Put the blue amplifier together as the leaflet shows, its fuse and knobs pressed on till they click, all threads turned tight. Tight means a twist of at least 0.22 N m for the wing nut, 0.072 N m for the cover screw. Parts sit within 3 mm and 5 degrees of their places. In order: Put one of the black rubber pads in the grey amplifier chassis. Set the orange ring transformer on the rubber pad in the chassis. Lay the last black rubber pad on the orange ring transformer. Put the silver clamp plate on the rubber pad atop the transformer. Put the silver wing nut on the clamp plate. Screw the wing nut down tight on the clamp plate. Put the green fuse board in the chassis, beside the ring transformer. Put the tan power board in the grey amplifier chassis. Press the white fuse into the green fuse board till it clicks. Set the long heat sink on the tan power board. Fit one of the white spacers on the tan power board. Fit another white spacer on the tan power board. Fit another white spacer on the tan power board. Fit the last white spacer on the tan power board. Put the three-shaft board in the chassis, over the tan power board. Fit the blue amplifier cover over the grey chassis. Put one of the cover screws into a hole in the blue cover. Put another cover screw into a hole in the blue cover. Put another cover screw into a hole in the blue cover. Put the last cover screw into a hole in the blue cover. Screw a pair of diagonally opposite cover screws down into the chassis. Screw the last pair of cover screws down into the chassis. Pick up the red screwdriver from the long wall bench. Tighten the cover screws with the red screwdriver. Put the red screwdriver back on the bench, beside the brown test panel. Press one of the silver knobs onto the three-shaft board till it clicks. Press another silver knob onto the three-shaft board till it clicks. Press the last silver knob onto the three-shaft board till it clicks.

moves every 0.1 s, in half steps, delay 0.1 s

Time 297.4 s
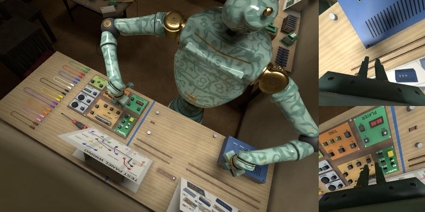C563 R464727359500600501582500443018e454647425 L604730275501600501530501405019e672661292

L394502480500542502500
L396504478500542500500
L394504478500542500500
L394504478500542502500
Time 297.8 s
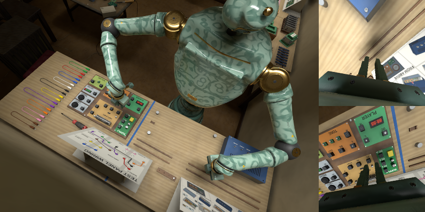C563 R464727359500600501582501443018e454647425 L581731270501600502498502400019e651671286

L395502476498540502500
L397502476498540502500
L396510478498542502500
L400522479500542502500
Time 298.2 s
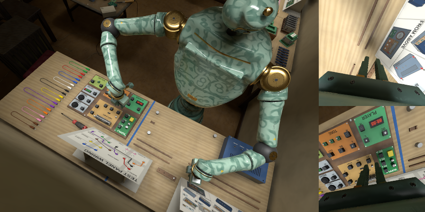C563 R464727359500600501582501443018e454647425 L558732265501600501468502405019e627674285

L416542482500540502500
L442564486498536502500
L469570491498530502500
L490560496497522504500
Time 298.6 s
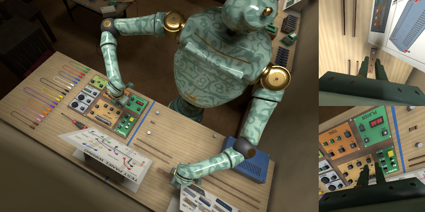C563 R464727359500600501582500443018e454647425 L544743262502600502443503418019e609676289

L500542498497514504500
L504520499498506502500
hold
hold
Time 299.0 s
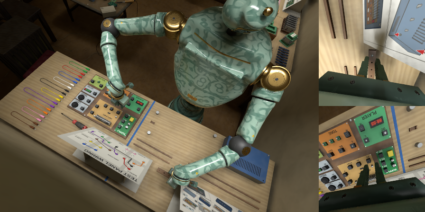C563 R464727359500600501582500443018e454647425 L544748262501600501438501422019e608678291

hold
hold
L502502500
hold
L502500500
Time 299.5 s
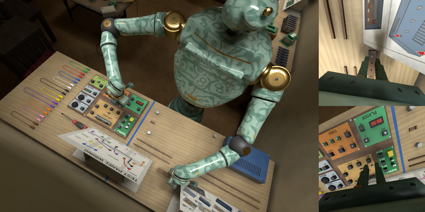C563 R464727359500600501582500443018e454647425 L544749262501600501438501422019e608678291

hold
hold
L507510497498500500500
L511522496
L509522497498500500500
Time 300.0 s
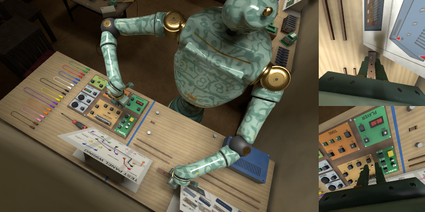C563 R464727359500600501582500443018e454647425 L545751262501600500438501422019e608679291

L504514499
L502508500
hold
hold
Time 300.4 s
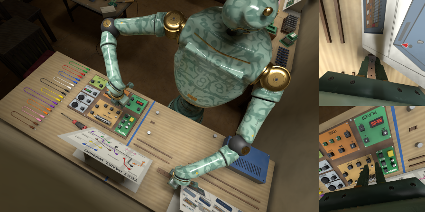C563 R464727359500600501582500443018e454647425 L546753261501600499438500422019e608679292

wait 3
L500498502
hold
hold
L500498500
hold
L500498500500500502481
L500500500
L500500498500500500500
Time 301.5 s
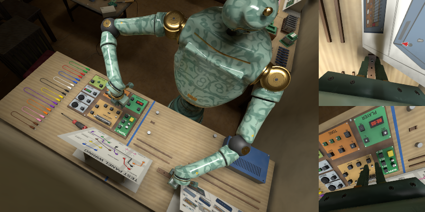C563 R464727359500600501582500443018e454647425 L545753261500600499438500422007e609679292

hold
L498500500
hold
L500498500
